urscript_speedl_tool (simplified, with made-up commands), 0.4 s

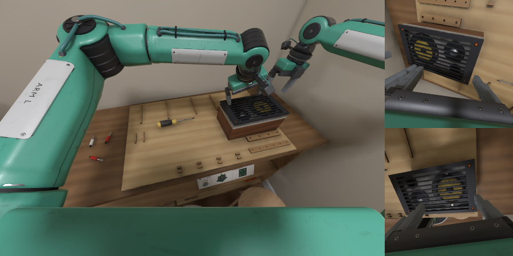R 351 323 476, -15 99 -2, 95 15 26, 110. L 205 317 423, 27 91 31, -93 33 -16, 110. Base. Head 0 50. Camera 538, 0 77 63, 100 0 0

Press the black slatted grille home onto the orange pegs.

right: speedl(in_tool([0.004, -0.022, -0.131, 0.00, 0.00, 0.00]), a=5)
right: rq_move(0)
left: speedl(in_tool([0.024, 0.089, -0.176, 0.00, 0.00, 0.00]), a=5)
left: rq_move(0)
set_base([0.000, 0.000, 0.000])
set_head([0.00, 0.00])
